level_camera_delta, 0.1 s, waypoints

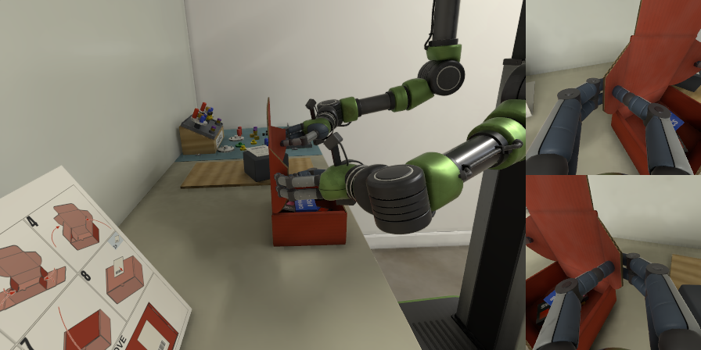R 41 235 863, -86 17 -48, -49 0 87, 0, tips 0 -7 142, 12 8 146, -12 10 146. L 29 235 583, -81 18 55, 56 0 83, 0, tips 0 7 143, 12 -8 146, -12 -10 146. Base. Camera 399, -2 35 94, 100 6 0

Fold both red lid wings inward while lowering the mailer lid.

R512500469500529500500t500501500i500490496m500491496 L514501532501471500500t500497498i500510496m500510496 B500500500
